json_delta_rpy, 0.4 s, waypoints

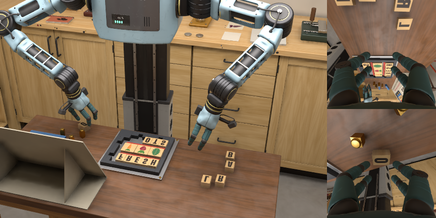R 164 -193 47, -30 16 -94, -47 -88 0, 47, tips 19 -32 131, 19 32 131, -19 31 131, -19 -32 131. L 349 276 132, -3 -33 -94, 100 -10 0, 47, tips 19 31 131, 19 -32 131, -19 -31 131, -19 31 131. Base. Camera 1584 391 991, -84 -16 -51, -19 98 0

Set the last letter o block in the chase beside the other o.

{"right": {"position": {"x": 0.5, "y": 0.9, "z": -14.2}, "rotation": {"roll": 0.0, "pitch": -0.5, "yaw": -0.2}, "thumb": {"thumb_x": 0.0, "thumb_y": 0.1, "thumb_z": 0.1}, "index": {"index_x": 0.0, "index_y": -0.3, "index_z": 0.0}, "middle": {"middle_x": 0.0, "middle_y": 0.2, "middle_z": 0.0}, "ring": {"ring_x": 0.0, "ring_y": 0.8, "ring_z": 0.2}}, "left": {"position": {"x": -0.4, "y": -0.3, "z": 0.2}, "rotation": {"roll": -0.2, "pitch": -0.1, "yaw": -0.5}, "grip": 0.41, "thumb": {"thumb_x": 0.0, "thumb_y": 0.6, "thumb_z": 0.0}, "index": {"index_x": 0.0, "index_y": 0.3, "index_z": 0.0}, "middle": {"middle_x": 0.0, "middle_y": 0.6, "middle_z": 0.0}, "ring": {"ring_x": 0.0, "ring_y": 0.3, "ring_z": 0.0}}, "base": {"forward": 0.9, "left": 0.3, "turn_left": 0.0}}
